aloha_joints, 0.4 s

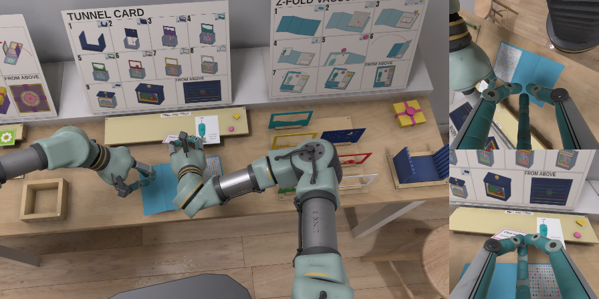R joints 71 25 -108 110 37 -100 -103, 582 -85 90, 83 -2 -55, -30 -86 -42, 0, tips 0 -7 146, 6 4 146, -9 2 147. L joints 94 26 -121 92 137 -45 13, 494 30 113, -11 -52 -85, -77 58 -26, 9, tips 0 12 146, 11 -6 147, -11 -6 146. Torso joints 413. Base. Camera 127 -97 1081, 38 -8 -92, -21 -98 0
[1.649, 0.462, -2.112, 1.605, 2.384, -0.791, 0.230, 0.06, 0.000, 0.012, 0.146, 0.011, -0.006, 0.147, -0.011, -0.006, 0.146, 1.242, 0.433, -1.889, 1.918, 0.653, -1.746, -1.792, 0.00, 0.000, -0.007, 0.146, 0.006, 0.004, 0.146, -0.009, 0.002, 0.147, 0.413, 0.000, 0.000, 0.000]

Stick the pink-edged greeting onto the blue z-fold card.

[1.572, 0.249, -2.138, 1.456, 2.322, -0.655, 0.323, 0.06, 0.000, 0.012, 0.146, 0.011, -0.006, 0.147, -0.010, -0.006, 0.147, 1.209, 0.706, -2.092, 2.221, 0.249, -1.567, -1.868, 0.00, 0.000, -0.002, 0.143, -0.001, -0.001, 0.142, 0.001, -0.001, 0.142, 0.416, 0.000, 0.000, 0.000]
